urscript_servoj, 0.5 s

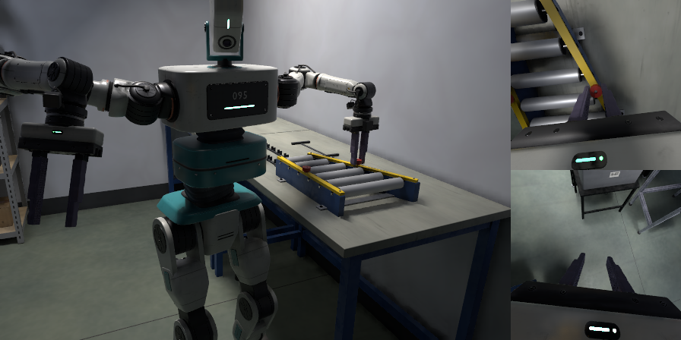R joints 51 112 -41 125 -94 80 55, 346 -526 217, 31 -29 -91, -57 -82 7, 52. L joints 85 133 -89 128 -89 85 165, 151 528 96, 1 0 -100, 16 99 0, 27. Torso joints 385. Base. Camera 1059 -604 523, -77 56 -32, 58 81 1
servoj([0.8842, 1.9574, -0.7108, 2.1873, -1.6450, 1.4046, 0.9590]) # right
rq_move(151) # right
servoj([1.4833, 2.3218, -1.5543, 2.2310, -1.5512, 1.4916, 2.8877]) # left
rq_move(201) # left
set_torso([0.385])
set_base([0.000, 0.000, 0.0000])

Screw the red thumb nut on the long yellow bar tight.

servoj([0.8830, 1.9586, -0.7224, 2.1901, -1.6516, 1.3937, 0.9622]) # right
servoj([1.5000, 2.3228, -1.5721, 2.2337, -1.5662, 1.4919, 1.8824]) # left
rq_move(219) # left
set_torso([0.388])
set_base([0.000, 0.000, -0.0001])
